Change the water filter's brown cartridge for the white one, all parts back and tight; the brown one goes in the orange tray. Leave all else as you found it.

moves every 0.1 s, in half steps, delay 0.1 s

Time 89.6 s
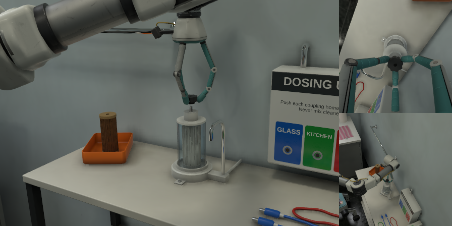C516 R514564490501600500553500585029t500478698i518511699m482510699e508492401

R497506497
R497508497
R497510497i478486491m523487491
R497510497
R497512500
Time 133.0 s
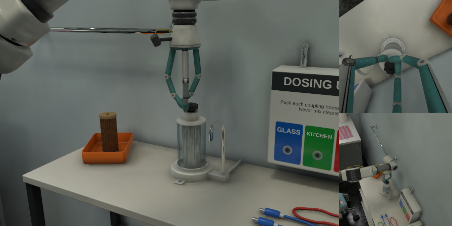C516 R511568491499600501502499600022t500476699i504486695m513499694e495469406

Rt500542480m538472465
Rm531472468
R500498500500500500500t500497502i497515504m480498508
Rt500516496i476503492m498486497
Rt500533486i458492475m517476480
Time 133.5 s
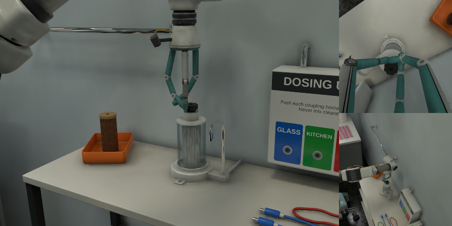C516 R510568491499600501503499600028t500481697i502485694m526500690e495469406

Rt500543479i448486463m535470464
R501498501t500541480i449485464
Ri452480464m532474467
R501492501t500534485i461485473m521479476
R497486500t500513495i491501494m491495497
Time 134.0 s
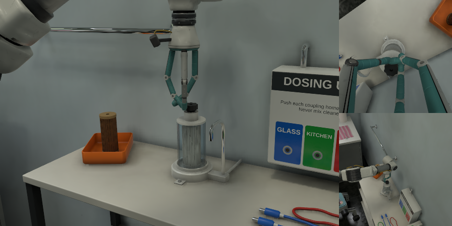C516 R510568490498600500503500600026t500483697i500487694m528501690e495469406

R496478499500484497500t500492502i522518504m457514509
R494470500501464496500t500486503i530523505m449518511
R499472501501432496500i528521506m459516508
R503478500500400497500i512515502m476508503
R510486498499376499500i501508501m488498501
